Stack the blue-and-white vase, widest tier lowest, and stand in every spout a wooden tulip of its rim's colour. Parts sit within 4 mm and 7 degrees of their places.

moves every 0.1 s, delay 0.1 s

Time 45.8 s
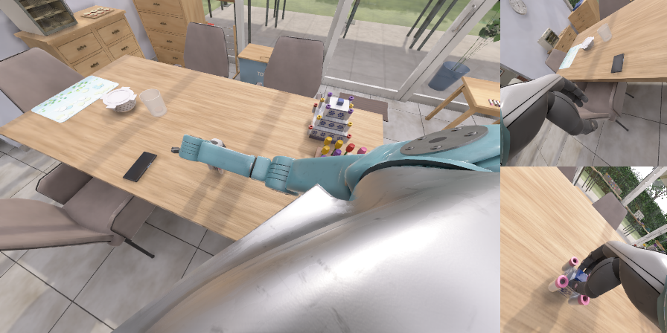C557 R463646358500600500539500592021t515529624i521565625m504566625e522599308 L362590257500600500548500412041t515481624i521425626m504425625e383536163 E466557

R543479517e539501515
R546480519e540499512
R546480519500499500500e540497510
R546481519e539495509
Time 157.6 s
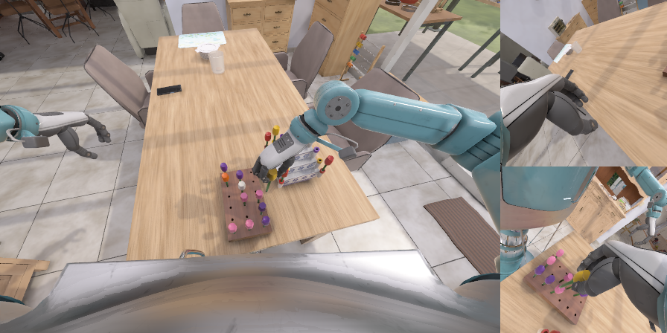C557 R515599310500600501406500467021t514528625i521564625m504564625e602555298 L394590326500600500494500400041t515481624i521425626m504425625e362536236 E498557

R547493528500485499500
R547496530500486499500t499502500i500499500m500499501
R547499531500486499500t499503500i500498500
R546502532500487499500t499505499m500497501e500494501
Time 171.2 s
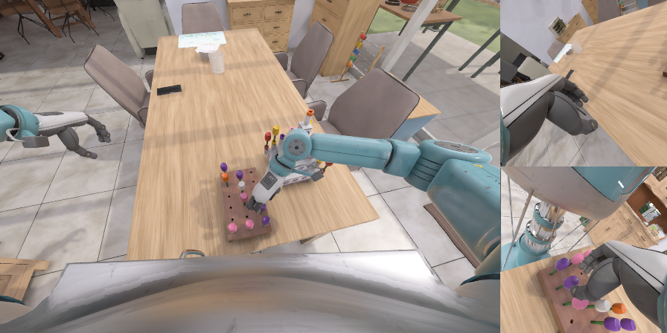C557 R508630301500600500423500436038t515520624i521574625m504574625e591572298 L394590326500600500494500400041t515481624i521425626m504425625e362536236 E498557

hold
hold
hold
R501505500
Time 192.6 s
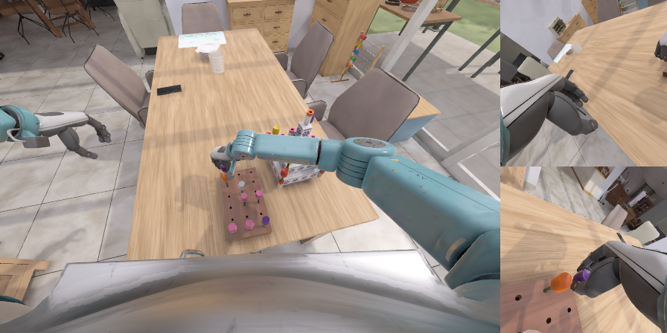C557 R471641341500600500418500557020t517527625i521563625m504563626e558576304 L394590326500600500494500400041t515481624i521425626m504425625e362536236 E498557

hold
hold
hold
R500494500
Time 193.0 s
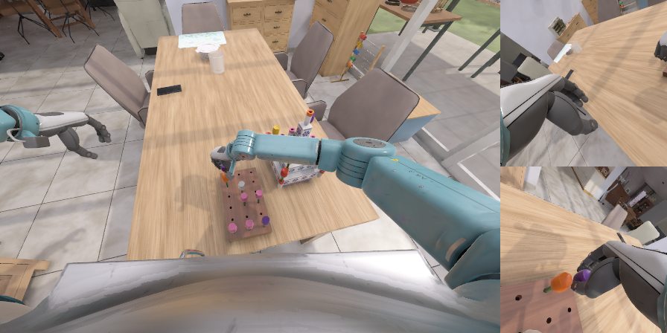C557 R471641341500600500418500557020t516528624i521563625m504563625e558576304 L394590326500600500494500400041t515481624i521425626m504425625e362536236 E498557

R500487500e503491505
R500477501
R501469500
R506464497500503500500
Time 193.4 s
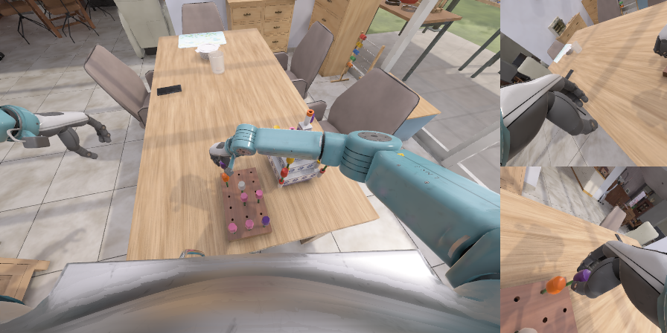C557 R471634341500600501418500557020t516528624i521563625m504563625e559573306 L394590326500600500494500400041t515481624i521425626m504425625e362536236 E498557

R512462494499506500500
R521461490499509500500
R529460485500511500500e531484502
R535462483500513500500
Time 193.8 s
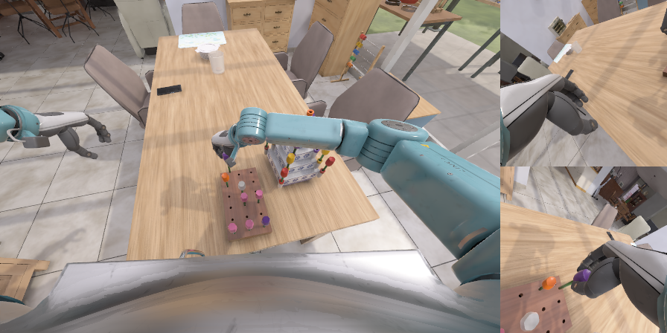C557 R478617338500600500424500565020t516528624i521563625m504563625e567567308 L394590326500600500494500400041t515481624i521425626m504425625e362536236 E498557

R538464483500515500500
R540466483499517499500
R541467484499518499500
R543468486499518499500
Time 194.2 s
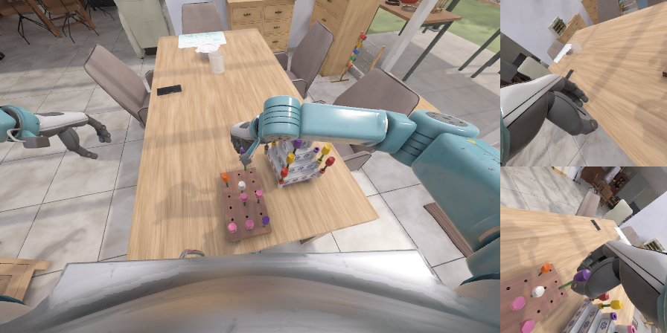C557 R495601330500600500441500581020t516528624i521563625m504563625e581562307 L394590326500600500494500400041t515481624i521425626m504425625e362536236 E498557

R545470489499518499500e529481493
R547473494500519499500
R549476499499519499500
R550479506499518500500
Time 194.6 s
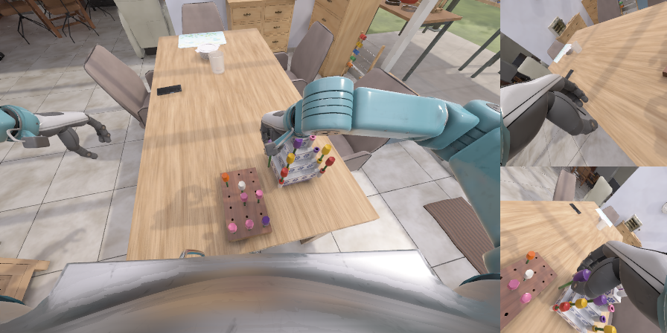C557 R514589327500600501465500594020t516528624i521563625m504563625e594555304 L394590326500600500494500400041t515481624i521425626m504425625e362536236 E498557

R551484513499518500500
R550489520499518499500
R548494525500516499500
R546499529500514499500e522493480
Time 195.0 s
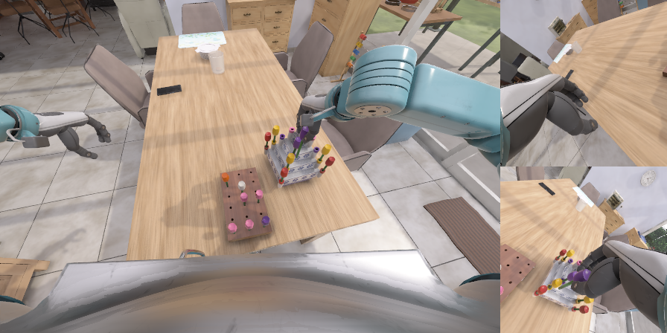C557 R536583333500600499491501600020t516528624i521563625m504563625e607550295 L394590326500600500494500400041t515481624i521425626m504425625e362536236 E498557

R543503530500513500500e517495483
R536506528500511500500e511498488
R529509525500508499500
R520510519501505499500
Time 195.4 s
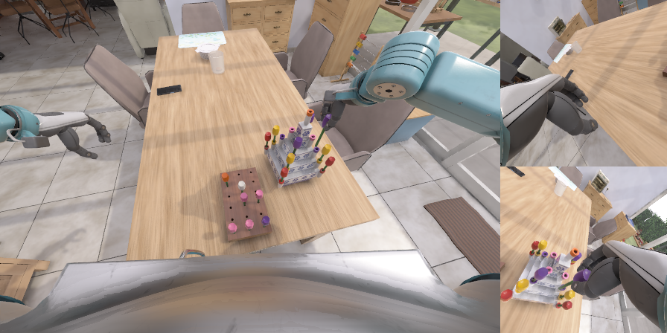C557 R553584345500600499509501600020t516528624i521563625m504564625e615548288 L394590326500600500494500400041t515481624i521425626m504425625e362536236 E498557

R513511512501504500500
R507510506
R502509502
R500507500
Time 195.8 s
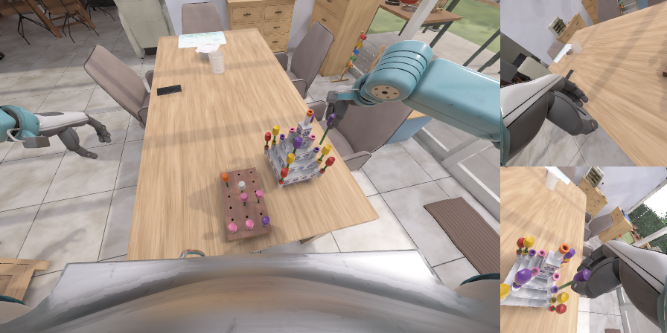C557 R558589350500600499513501599020t516528624i521563625m504564625e616550286 L394590326500600500494500400041t515481624i521425626m504425625e362536236 E498557

hold
R499501500
hold
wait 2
R500504500500500501500
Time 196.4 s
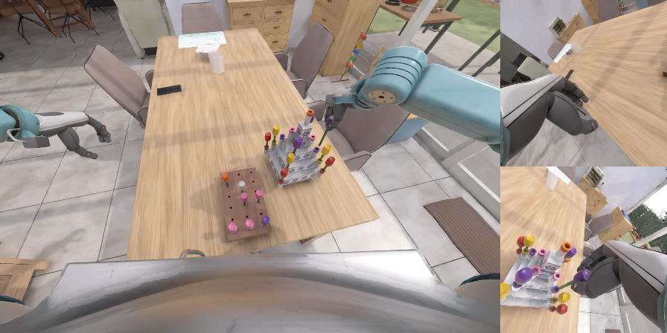C557 R558590350500600500513500599020t516528624i521563625m504564625e616551286 L394590326500600500494500400041t515481624i521425626m504425625e362536236 E498557

R500508500
R501512500501500501500
R501514500
R500519500
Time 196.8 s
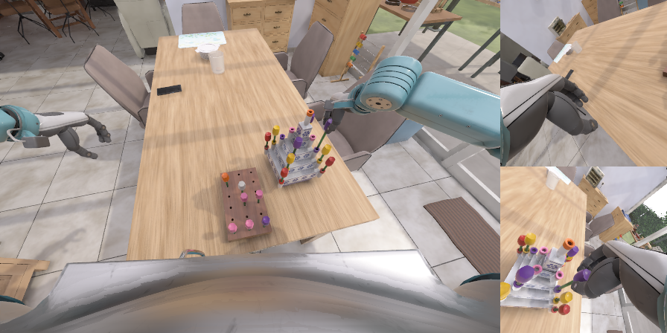C557 R558594350499600500513500599020t516528624i521563625m504564625e616552285 L394590326500600500494500400041t515481624i521425626m504425625e362536236 E498557

R500523500
R500523500
R500519500
R500513500
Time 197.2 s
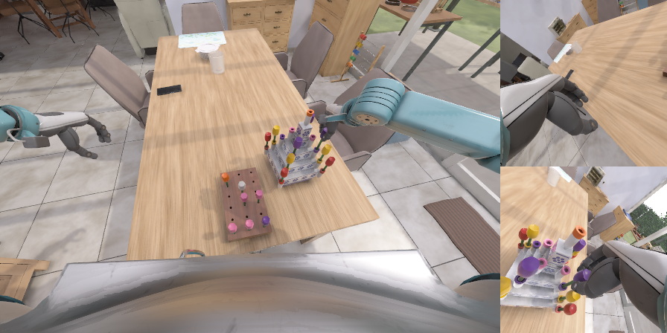C557 R558603350499600500513500599020t516528624i521563625m504564625e616555284 L394590326500600500494500400041t515481624i521425626m504425625e362536236 E498557

R500507500
hold
hold
hold
Rt499501500i500500501m500500501
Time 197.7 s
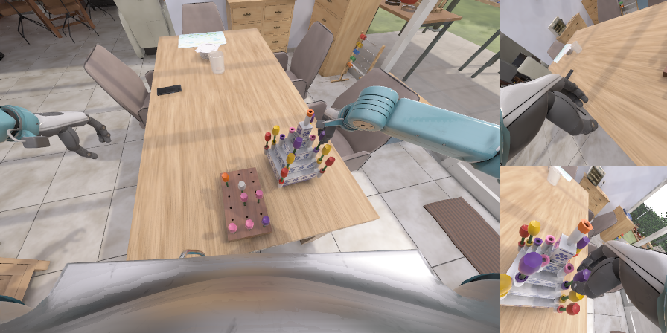C557 R558606350499600501513500599020t516528624i521563625m504564625e616557283 L394590326500600500494500400041t515481624i521425626m504425625e362536236 E498557

R500499500t500501500i500499500m500499500
R500494500t500499500i500501500m500501500
R500488499t500499500i500501499m500501499
R500480499500499500500t500498499i500503499m500502499
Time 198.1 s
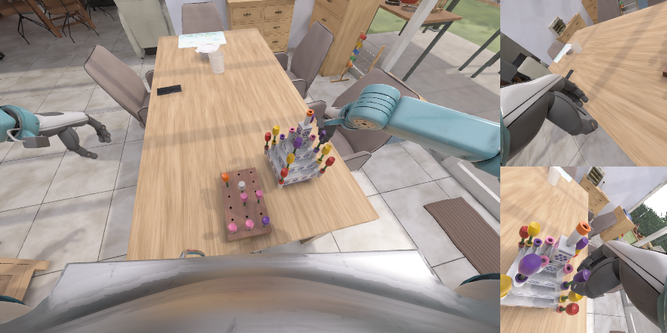C557 R558604350499600501513500599023t516526624i521564625m504565625e616557283 L394590326500600500494500400041t515481624i521425626m504425625e362536236 E498557

R499475499500497500500t500498500i500503500m500503500e503487501
R496475495500493500500t500494500i500507500m500507500
R493478489500489500500t499495500
R489483484500485500500t499496500i500505500m500505500
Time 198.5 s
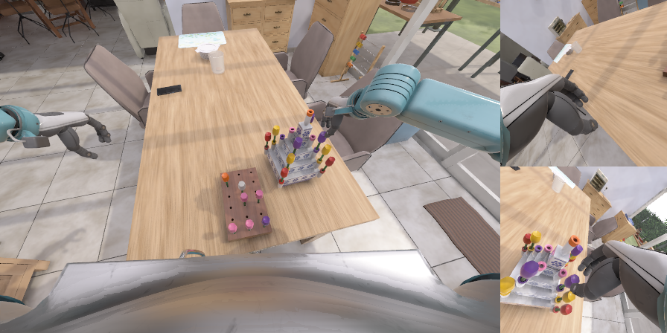C557 R557594348499600501506499600032t516523624i521570625m504570625e617552284 L394590326500600500494500400041t515481624i521425626m504425625e362536236 E498557

R486487481500482500500
R485492480500482500500
R485495480500482500500
R486499481499481500500
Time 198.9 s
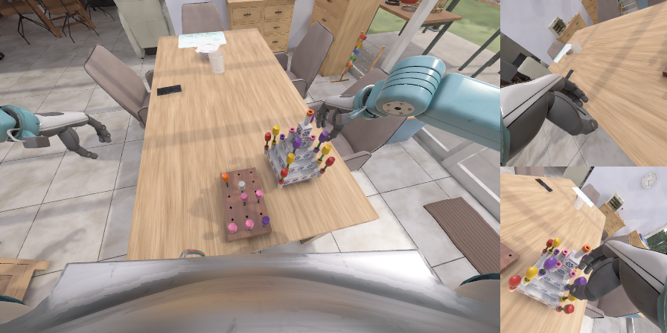C557 R551589340499600501480499598038t515520624i521573625m504573625e620550281 L394590326500600500494500400041t515481624i521425626m504425625e362536236 E498557

R487502482499481500500
R487503483500481500500
R488504483500481500500
R488506484500482500500
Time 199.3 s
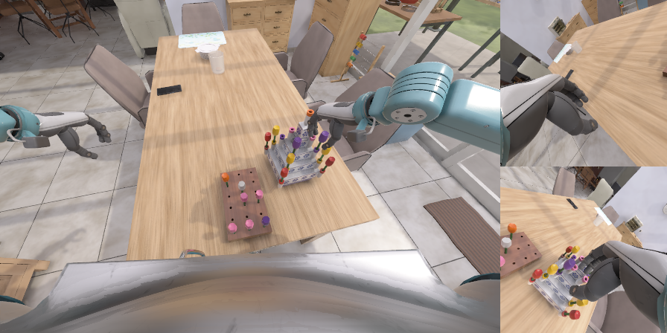C557 R545590332499600500453499588038t515520624i521573625m504573625e622549278 L394590326500600500494500400041t515481624i521425626m504425625e362536236 E498557

R489507485500482500500
R489507486500481500500
R489508486499481500500
R489508487499482500500
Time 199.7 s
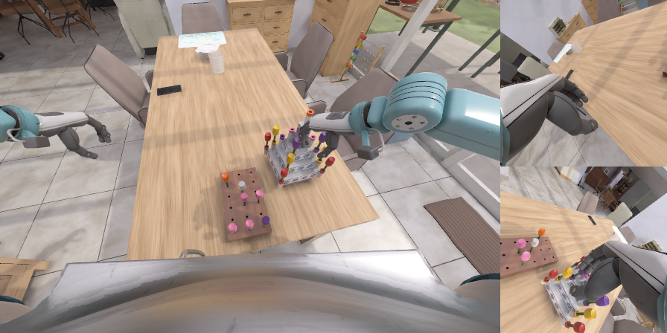C557 R540593326500600500431499572038t515520624i521573625m504573625e623550276 L394590326500600500494500400041t515481624i521425626m504425625e362536236 E498557

R490509487500482500500e500499501
R490510488500481500500
R491509488500481500500
R491510488500481500500
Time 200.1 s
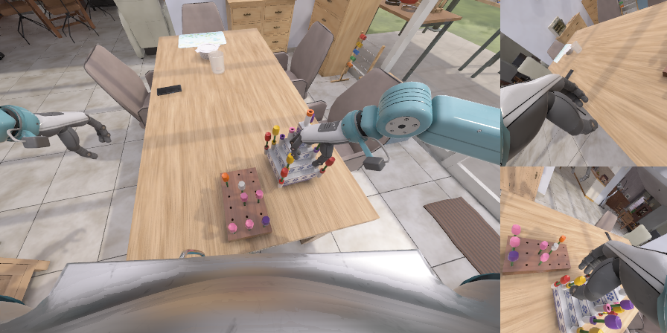C557 R536597320500600500413500550038t515520624i521573625m504573625e622550277 L394590326500600500494500400041t515481624i521425626m504425625e362536236 E498557

R491509489500483501500
R494506493500489500500
hold
hold
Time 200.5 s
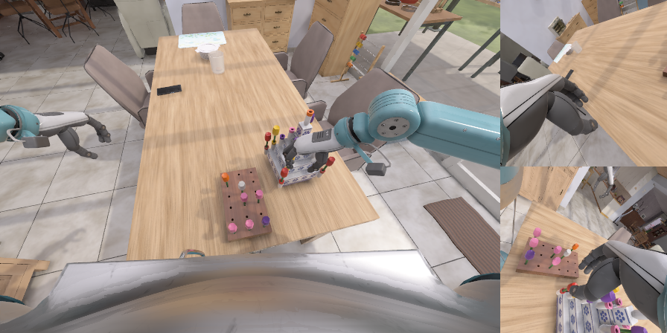C557 R533600317500600500405500531038t515520624i521573625m504573625e621552279 L394590326500600500494500400041t515481624i521425626m504425625e362536236 E498557

hold
R496504496500493500500
R492509491500485500500
R491512488500481500500
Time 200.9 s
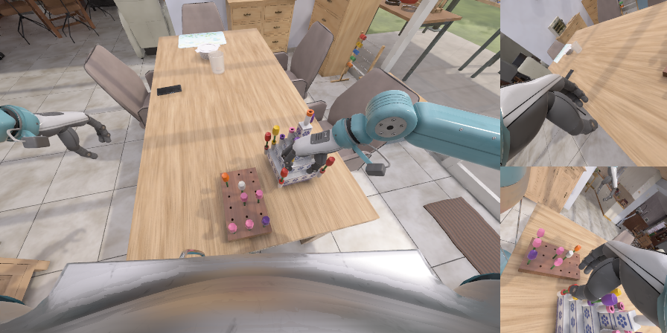C557 R532601315500600500403500524038t515520624i521573625m504573625e620552279 L394590326500600500494500400041t515481624i521425626m504425625e362536236 E498557

R491512489500481500500
R491512489500481500500
R491512489500481500500
R490512489500482500500
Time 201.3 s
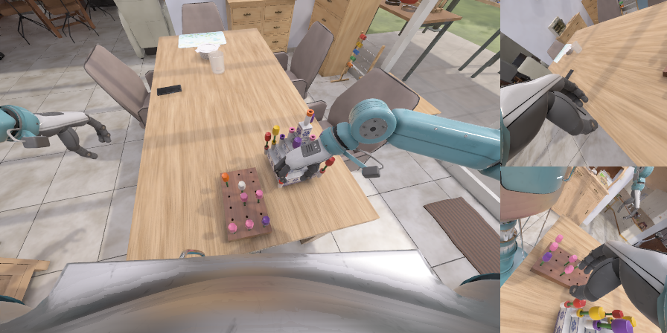C557 R528606310500600500400500496038t515520624i521573625m504573625e617556283 L394590326500600500494500400041t515481624i521425626m504425625e362536236 E498557

R490512489500482500500
R490513488500481500500
R491514488500481500500
R490514488500482499500
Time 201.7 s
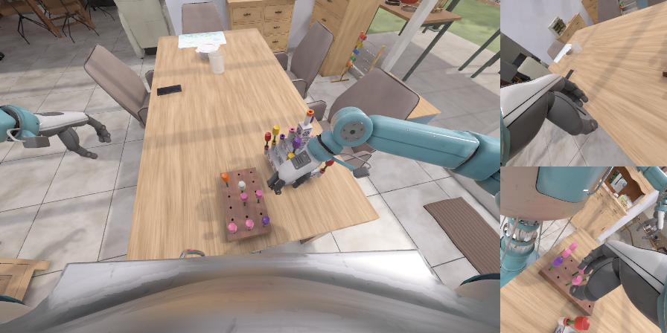C557 R524612305500600500405500468038t515520624i521573625m504573625e612560287 L394590326500600500494500400041t515481624i521425626m504425625e362536236 E498557

R490514488500482499500
R489515487500481500500e483507512
R489515487500481500500
R488516486500482500500
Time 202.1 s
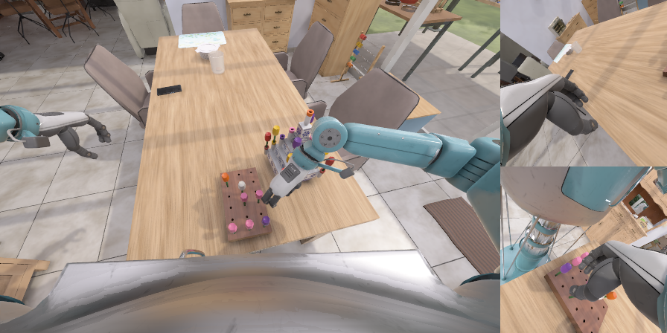C557 R519618300500600500418500443038t515520624i521573625m504573625e605564292 L394590326500600500494500400041t515481624i521425626m504425625e362536236 E498557

R488517485500482500500
R488517485500483500500
R488516485500485500500
R489514487500488500500
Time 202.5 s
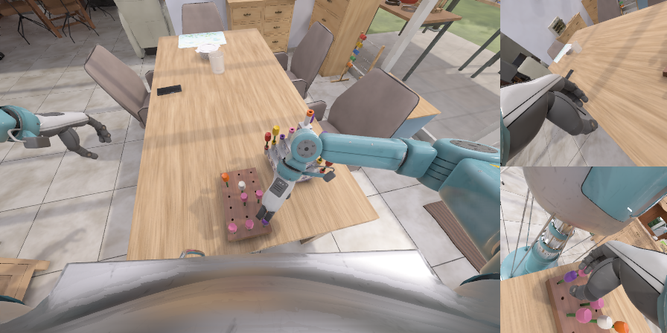C557 R514626293500600500436500424038t515520624i521573625m504573625e596569297 L394590326500600500494500400041t515481624i521425626m504425625e362536236 E498557

R491513489500491500500
R495511494500494500500
R498509497
R500506499
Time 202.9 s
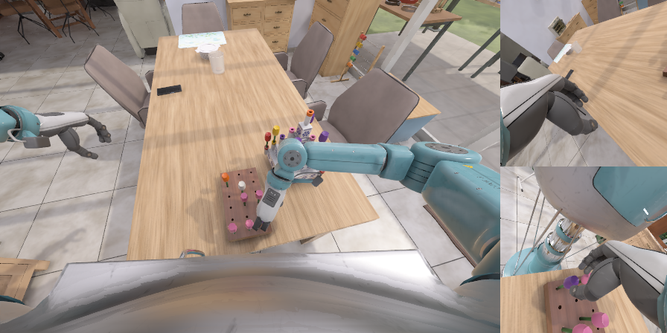C557 R511631290500600500445500416038t515520624i521573625m504573625e590573298 L394590326500600500494500400041t515481624i521425626m504425625e362536236 E498557

R500503500
hold
hold
hold
R500505500
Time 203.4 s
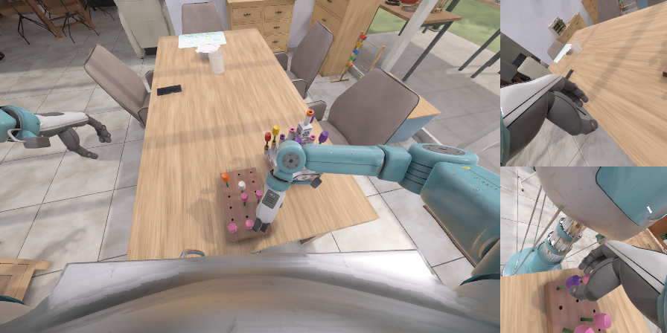C557 R511632290500600500445500416038t515520624i521573625m504573625e589574298 L394590326500600500494500400041t515481624i521425626m504425625e362536236 E498557

R500511500
R500516500
R499518500
R500515500
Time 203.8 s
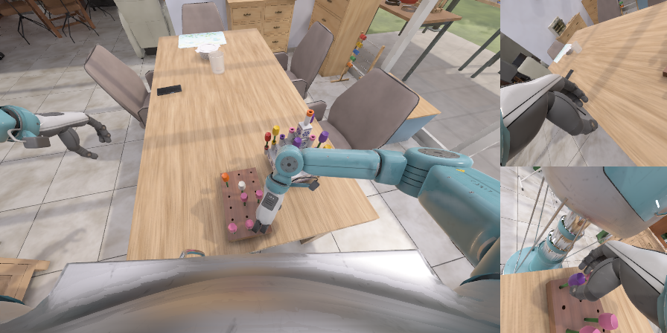C557 R511637290500600500445500416038t515520624i521573625m504573625e589575297 L394590326500600500494500400041t515481624i521425626m504425625e362536236 E498557

R500510500
R500505500
hold
hold
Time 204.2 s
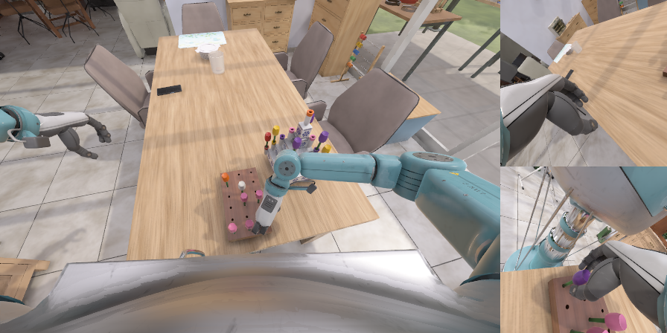C557 R510641290500600500445500416038t515520624i521573625m504573625e588578296 L394590326500600500494500400041t515481624i521425626m504425625e362536236 E498557

hold
Rt501510500i500491500m500490500
hold
Ri500492500
Rm500497500
Rt500505500i499496500m500497500
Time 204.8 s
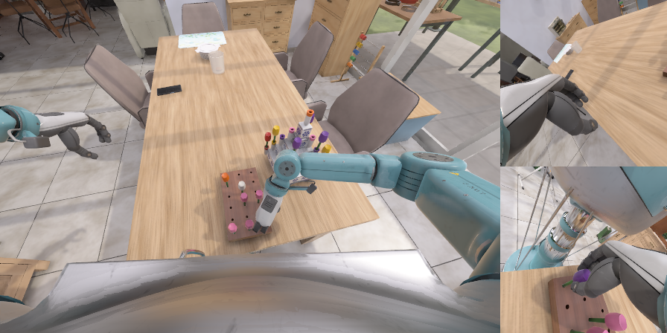C557 R510641290500600500445500416023t516527624i521565625m504565625e588578296 L394590326500600500494500400041t515481624i521425626m504425625e362536236 E498557

Rt500507500i499494500
Rt500510499i499493499m500496499
Rt500512498i500492499m500496499
Rt500513496i500492497m500495498
Rt500513496i500493497
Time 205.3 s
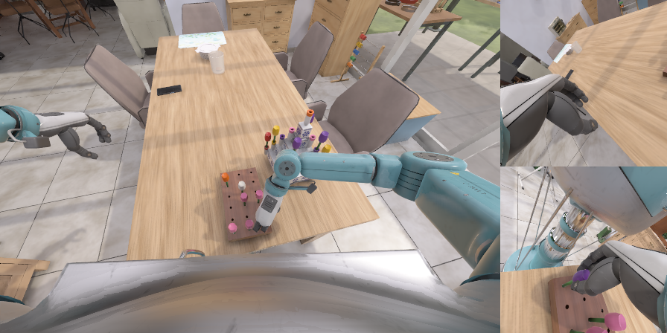C557 R510641290500600500445500416021t516528626i521564626m504564626e588577296 L394590326500600500494500400041t515481624i521425626m504425625e362536236 E498557

hold
hold
R500494500
R500487500
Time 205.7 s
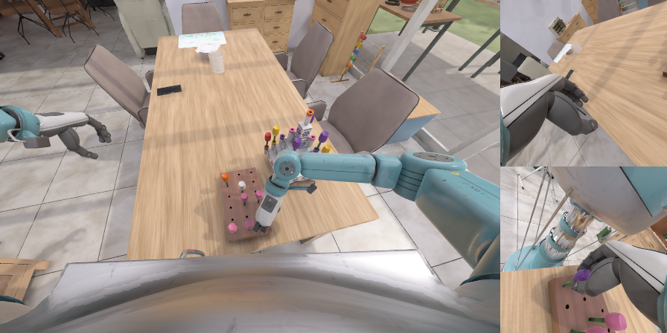C557 R511641290500600500445500416020t516529625i521564625m504564626e588577296 L394590326500600500494500400041t515481624i521425626m504425625e362536236 E498557

R500477500e503488507
R500470501
R501466505500505500500
R501466509500512500500
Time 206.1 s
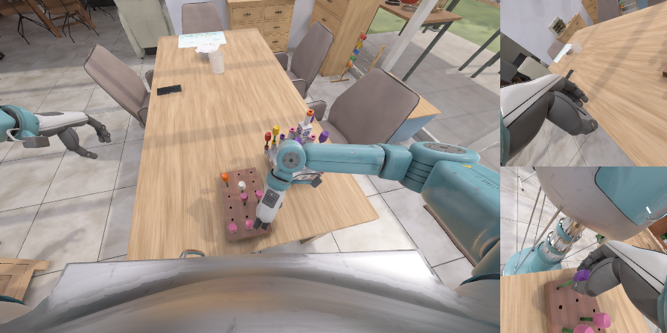C557 R511630290500600500444500417020t516529625i521564625m504564626e589573298 L394590326500600500494500400041t515481624i521425626m504425625e362536236 E498557

R502467513500516500500
R502468517500518500500
R503471519500518500500
R503474519500518500500
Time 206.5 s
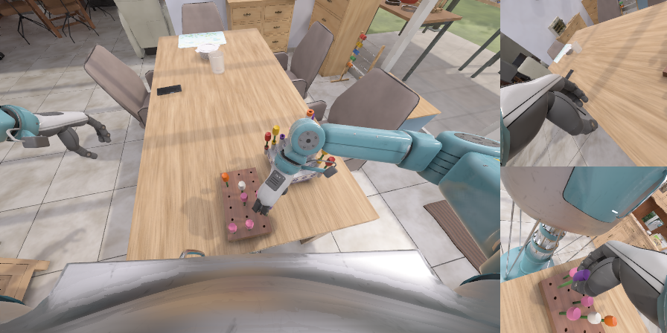C557 R511616296500600501426501433020t516529625i521564625m504564626e595566299 L394590326500600500494500400041t515481624i521425626m504425625e362536236 E498557

R503477519500519500500
R503479518500519500500
R503480518500519500500e512486497
R503481518500519500500
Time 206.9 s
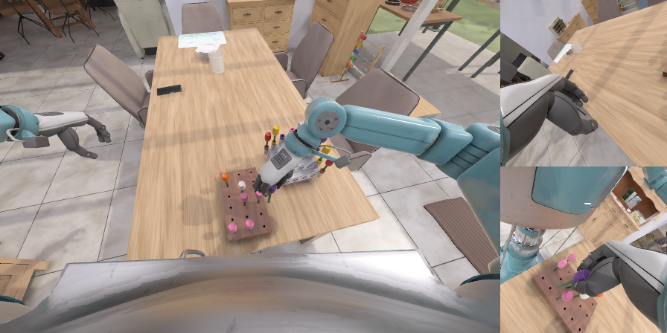C557 R513606304501600501410501456020t516529625i521564625m504564626e600561297 L394590326500600500494500400041t515481624i521425626m504425625e362536236 E498557

R504482519500519500500
R503483518500518500500
R504484518500518500500
R504485518500519500500
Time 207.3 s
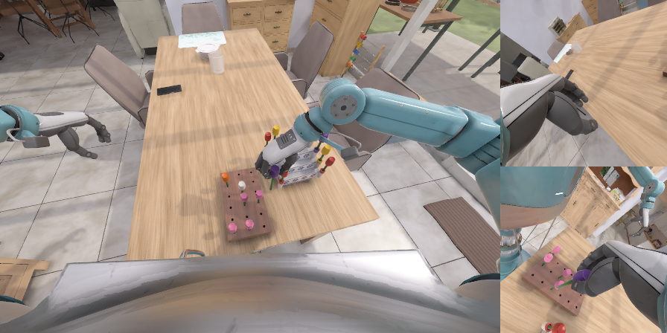C557 R514598312501600500402501483020t516529625i521564625m504564626e604556296 L394590326500600500494500400041t515481624i521425626m504425625e362536236 E498557

R504485519500519500500
R504486519501519500500
R504486519501519500500
R504487519500519500500
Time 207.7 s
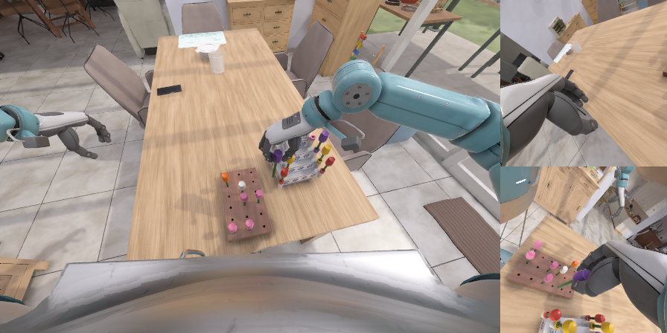C557 R516592320501600500401501511020t516529625i521564625m504564626e606552295 L394590326500600500494500400041t515481624i521425626m504425625e362536236 E498557

R504488520500519500500
R505488520500518500500
R505488521500518500500
R505489521501519500500e498490503
